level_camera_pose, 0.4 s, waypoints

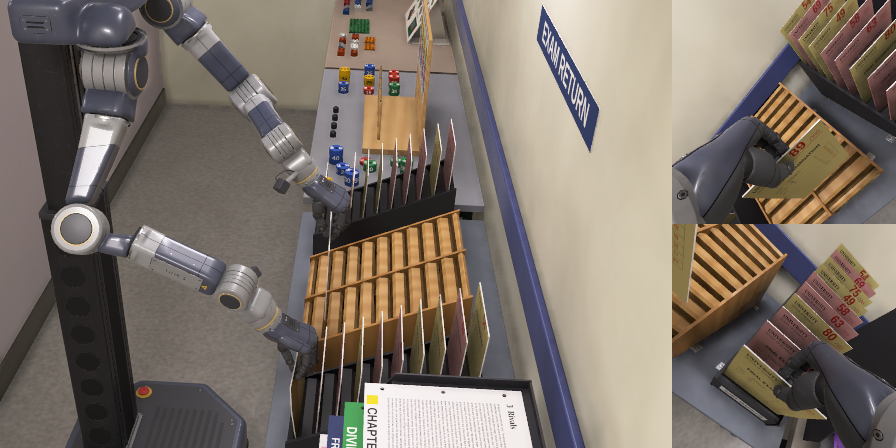R -45 1116 1249, 0 100 0, 100 -1 6, 0, tips 16 39 124, 22 52 126, 4 51 125, -13 48 122, -27 49 110. L 16 986 1542, 1 100 9, -97 -1 23, 0, tips 16 -39 124, 21 -53 125, 4 -50 126, -13 -47 122, -27 -50 110. Base. Camera 2014, 2 53 85, 100 -3 0
R489779562500600500600499506000t500500500i500500500m500500500r500500500l500500500 L504747636501600509403499523000t500500500i500500500m500500500r500500500l500500500 B500500500

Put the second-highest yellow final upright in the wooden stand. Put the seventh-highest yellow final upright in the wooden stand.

R489779562500600500600500505000t501513496i499491496m500497499r501497498 L504747631501600509403499523000t500490497i499505498m500502498r500502499
